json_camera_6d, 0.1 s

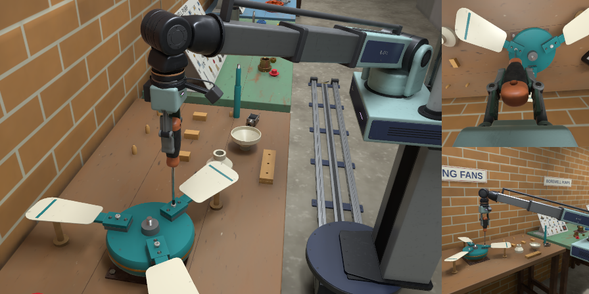R -103 -14 843, -2 84 54, -22 53 -82, 34. Base. Camera 1601, 2 -84 -54
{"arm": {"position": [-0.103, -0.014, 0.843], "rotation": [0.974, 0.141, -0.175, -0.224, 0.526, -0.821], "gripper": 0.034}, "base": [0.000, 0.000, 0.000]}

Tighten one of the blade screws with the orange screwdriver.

{"arm": {"position": [-0.103, -0.011, 0.843], "rotation": [0.670, 0.412, -0.617, -0.742, 0.347, -0.574], "gripper": 0.025}, "base": [0.000, 0.000, 0.000]}
